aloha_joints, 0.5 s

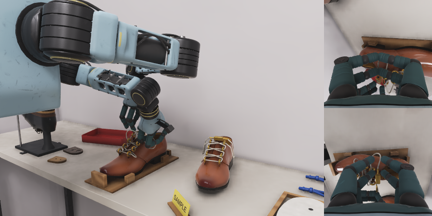R joints 79 18 -89 85 -97 77 -110, 481 13 147, 1 17 -98, 100 -5 0, 12, tips 19 -15 131, 19 14 131, -19 14 131, -19 -14 131. L joints 72 -14 -99 69 44 -93 80, 476 -98 109, 49 24 -84, -87 19 -45, 0, tips 19 5 108, 19 -5 109, -19 -5 109, -19 6 109. Torso joints 772. Base. Camera -231 -683 396, 77 61 -18, 62 -79 -2
[1.251, -0.241, -1.720, 1.207, 0.769, -1.631, 1.397, 0.00, 0.019, 0.005, 0.108, 0.019, -0.005, 0.109, -0.019, -0.005, 0.109, -0.019, 0.006, 0.109, 1.380, 0.313, -1.559, 1.485, -1.688, 1.346, -1.920, 0.11, 0.019, -0.015, 0.131, 0.019, 0.014, 0.131, -0.019, 0.014, 0.131, -0.019, -0.014, 0.131, 0.772, 0.000, 0.000, 0.000]

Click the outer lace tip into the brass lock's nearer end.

[1.249, -0.226, -1.696, 1.202, 0.760, -1.630, 1.450, 0.00, 0.019, -0.007, 0.097, 0.019, 0.014, 0.090, -0.019, 0.014, 0.090, -0.019, -0.013, 0.090, 1.380, 0.313, -1.559, 1.485, -1.688, 1.346, -1.921, 0.00, 0.019, -0.005, 0.131, 0.019, 0.006, 0.131, -0.019, 0.006, 0.131, -0.019, -0.008, 0.131, 0.772, 0.000, 0.000, 0.000]
